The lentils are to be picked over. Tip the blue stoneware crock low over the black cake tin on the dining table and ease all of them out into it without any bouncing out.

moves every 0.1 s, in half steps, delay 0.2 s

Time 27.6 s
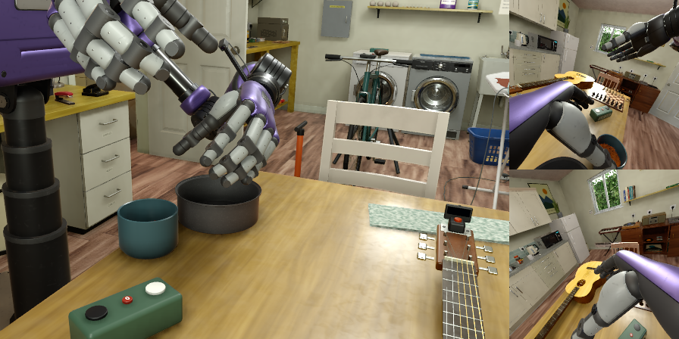C519 R477510410577562489486500401168t526481716i537682718m507683719r478684713l451681680e353461361 L470572480432561460459514590168t526518716i537318718m507317719r478316713l451319680e463586642

L475532487506510490500
L484518494504506493500
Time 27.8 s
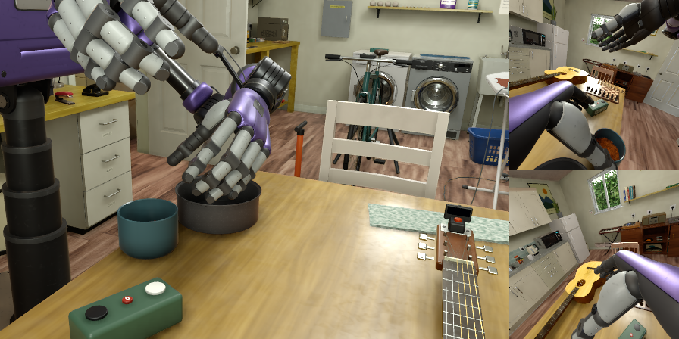C519 R477510410577562489486500401168t526481716i537682718m507683719r478684713l451681680e353461361 L465578477431565468467511594168t526518716i537318718m507317719r478316713l451319680e466583638

hold
hold
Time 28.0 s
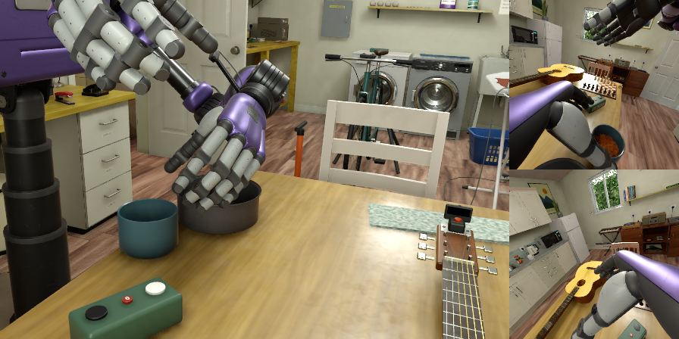C519 R477510410577562489486500401168t526481716i537682718m507683719r478684713l451681680e353461361 L463581476432568473472510595168t526518716i537318718m507317719r478316713l451319680e466582634

hold
hold
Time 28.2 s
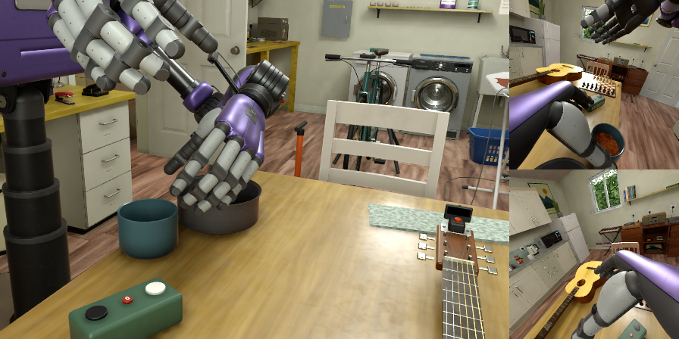C519 R477510410577562489486500401168t526481716i537682718m507683719r478684713l451681680e353461361 L463582476432568473472510596168t526518716i537318718m507317719r478316713l451319680e466581634

hold
L497498500
